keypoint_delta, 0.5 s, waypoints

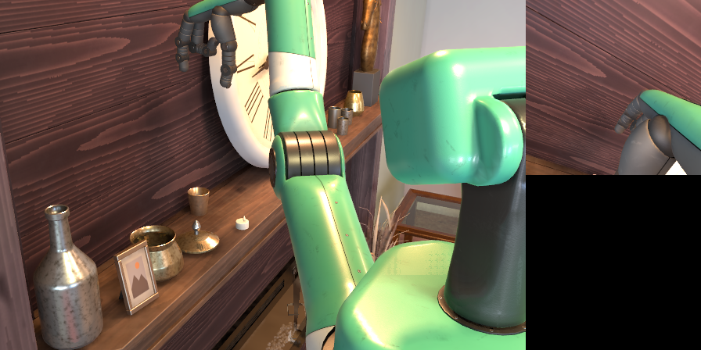R -108 219 1060, -13 99 5, -79 -14 59, 58, tips 22 4 153, 22 111 155, 9 54 93. Camera 580, 1 38 93, 100 -1 0

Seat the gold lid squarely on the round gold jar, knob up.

R525619504423491518480485488t500520500i501476500m500500500
